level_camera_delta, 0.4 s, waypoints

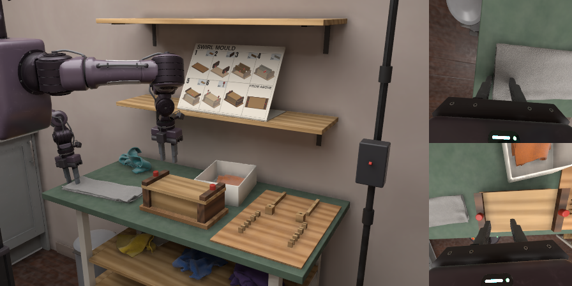R -175 521 1457, 3 100 6, 88 0 -48, 43. L -631 707 1682, 14 99 -5, 91 -15 -40, 38. Base. Camera 1588, 0 30 95, 100 0 0

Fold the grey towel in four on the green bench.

R500500500501500500500 L501501501500500501500 B500501500
